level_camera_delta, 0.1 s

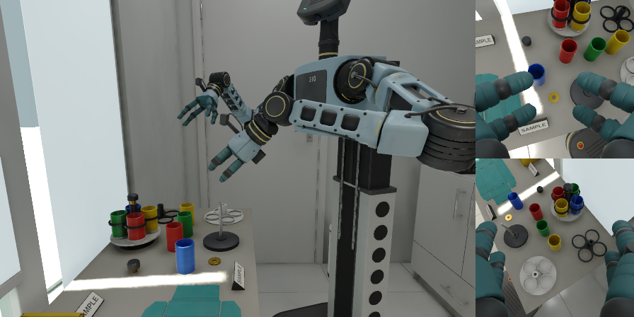R -150 44 1025, -36 66 -66, -84 7 53, 112, tips 19 -66 131, 19 66 131, -19 66 131, -19 -66 131. L -54 165 670, -68 70 23, 28 -5 96, 36, tips 19 26 111, 19 -26 110, -19 -26 110, -19 26 110. Base. Camera 411, 0 19 98, 100 2 0

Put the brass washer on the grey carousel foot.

R500500500i500500500m500500500 L505524523495513501501t500500500i500500500m500500500r500500500 B500500500
